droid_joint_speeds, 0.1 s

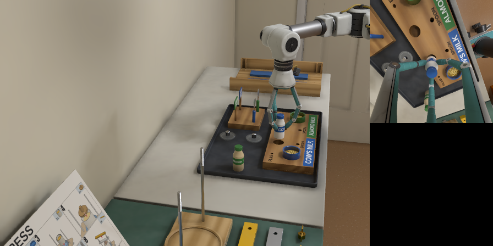R joints 91 58 -90 106 -92 89 103, 483 -228 101, 0 0 -100, -58 82 0, 29, tips 0 -20 199, 18 11 199, -18 11 199. Torso joints 323. Base. Camera 229 1259 836, 34 -83 -44, -93 -36 -3

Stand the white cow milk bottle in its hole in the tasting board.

[-0.01, 0.02, 0.00, 0.00, -0.01, -0.01, -0.02, 0.92, 0.000, 0.000, 0.000, 0.000, 0.000, 0.000, 0.000, 0.000, 0.000, 0.000, 0.000, 0.000, 0.00]
